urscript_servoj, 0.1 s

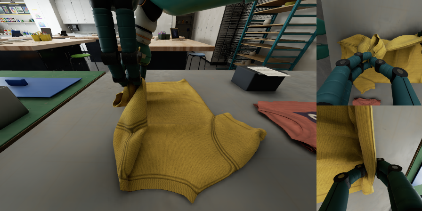R joints 97 21 -74 59 96 -67 -48, 550 107 38, -4 36 -93, -21 91 37, 0, tips 0 -7 146, 12 4 147, -12 6 147. L joints 109 49 -80 120 -84 83 97, 369 48 135, 0 0 -100, 100 4 0, 0, tips 0 9 144, 12 -3 146, -12 -2 146. Torso joints 442. Base. Head 0 35. Camera 193 0 198, 82 0 -57, 0 -100 0
servoj([1.6920, 0.3594, -1.2903, 1.0252, 1.6820, -1.1744, -0.8448]) # right
rq_move(255) # right
set_thumb([0.000, -0.007, 0.146]) # right
set_index([0.012, 0.004, 0.147]) # right
set_middle([-0.012, 0.006, 0.147]) # right
servoj([1.9070, 0.8589, -1.3898, 2.1010, -1.4588, 1.4426, 1.6897]) # left
rq_move(255) # left
set_thumb([0.000, 0.009, 0.144]) # left
set_index([0.012, -0.003, 0.146]) # left
set_middle([-0.012, -0.002, 0.146]) # left
set_torso([0.442])
set_base([0.000, 0.000, 0.0000])
set_head([0.0007, 0.6106])

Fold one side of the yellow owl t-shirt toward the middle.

servoj([1.6443, 0.3984, -1.2478, 1.0522, 1.7111, -1.1407, -0.8741]) # right
set_thumb([0.000, 0.023, 0.127]) # right
set_index([0.012, -0.020, 0.134]) # right
set_middle([-0.012, -0.017, 0.134]) # right
servoj([1.9082, 0.8271, -1.3966, 2.0852, -1.4677, 1.4379, 1.7661]) # left
set_thumb([0.000, -0.016, 0.129]) # left
set_index([0.012, 0.017, 0.134]) # left
set_middle([-0.012, 0.020, 0.133]) # left
